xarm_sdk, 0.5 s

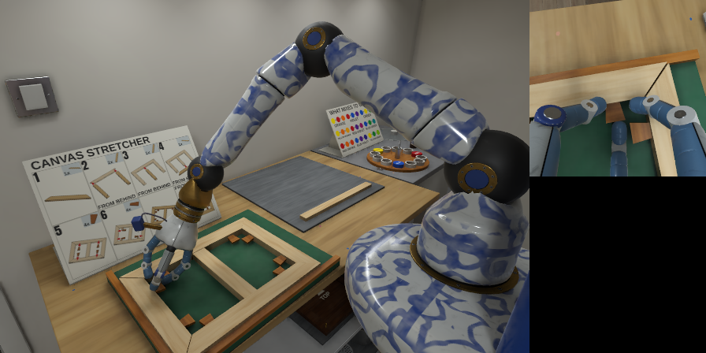R 504 363 846, 8 53 -85, 79 -55 -27, 28, tips 0 -23 146, 20 12 147, -15 11 145. Base. Camera -52 533 1325, 69 -59 -42, -66 -75 -2
arm.set_servo_cartesian([504.4, 362.9, 846.4, -162.6, -27.4, 47.3])
arm.set_gripper_position(165)
arm.move_thumb(0.0, -23.4, 146.5)
arm.move_index(20.2, 12.1, 146.6)
arm.move_middle(-15.1, 10.8, 145.2)
base.move(0.0, 0.0, 0.0)

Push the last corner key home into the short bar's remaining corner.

arm.set_servo_cartesian([503.7, 358.4, 847.1, -162.5, -27.5, 47.3])
arm.set_gripper_position(181)
arm.move_thumb(0.0, -23.9, 146.3)
arm.move_index(20.1, 12.0, 146.6)
arm.move_middle(-20.1, 11.8, 146.2)
base.move(0.0, -0.2, 0.0)
